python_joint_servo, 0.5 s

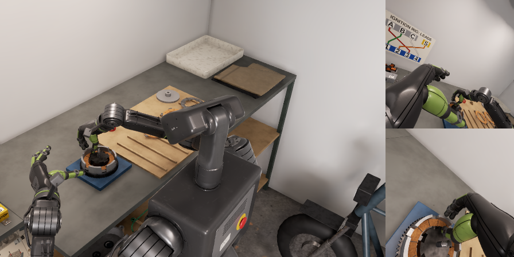R joints 59 32 -49 94 34 -85 44, 601 -176 79, 5 -2 -100, 100 -3 5, 22, tips 15 28 125, 23 65 125, 7 66 125, -10 42 58, -22 41 52. L joints 23 46 -3 140 65 -50 80, 408 108 304, 16 -96 -24, -97 -10 -24, 96, tips 15 12 123, 21 -106 124, 4 -106 125, -13 -107 122, -28 -104 102. Torso joints 381. Base. Camera -335 732 1107, 40 -71 -58, -84 -54 9
right.servo_j([1.033, 0.557, -0.863, 1.633, 0.595, -1.478, 0.765])
right.gripper.move(0.022)
right.move_thumb(0.015, 0.028, 0.125)
right.move_index(0.023, 0.065, 0.125)
right.move_middle(0.007, 0.066, 0.125)
right.move_ring(-0.010, 0.042, 0.058)
right.move_little(-0.022, 0.041, 0.052)
left.servo_j([0.405, 0.799, -0.044, 2.445, 1.127, -0.875, 1.404])
left.gripper.move(0.096)
left.move_thumb(0.015, 0.012, 0.123)
left.move_index(0.021, -0.106, 0.124)
left.move_middle(0.004, -0.106, 0.125)
left.move_ring(-0.013, -0.107, 0.122)
left.move_little(-0.028, -0.104, 0.102)
torso.move(0.381)
base.move(0.000, 0.000, 0.000)

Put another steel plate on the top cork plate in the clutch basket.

right.servo_j([1.064, 0.555, -0.847, 1.640, 0.625, -1.522, 0.756])
right.gripper.move(0.024)
right.move_thumb(0.015, 0.027, 0.124)
right.move_index(0.023, 0.066, 0.125)
right.move_ring(-0.010, 0.040, 0.065)
right.move_little(-0.021, 0.039, 0.059)
